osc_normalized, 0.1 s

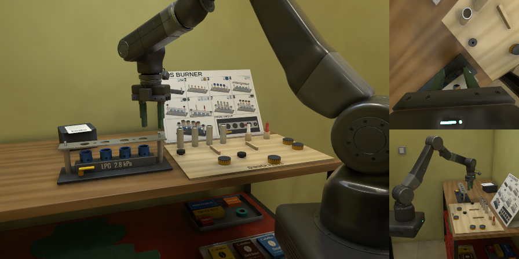R 500 416 122, 0 0 -100, -39 -92 0, 46. Base. Camera -409 337 325, 97 -6 -24, -6 -100 -1

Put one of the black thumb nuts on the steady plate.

[0.031, -0.055, 0.000, 0.000, 0.002, 0.119, 0.17, 0.000, 0.000, 0.000]
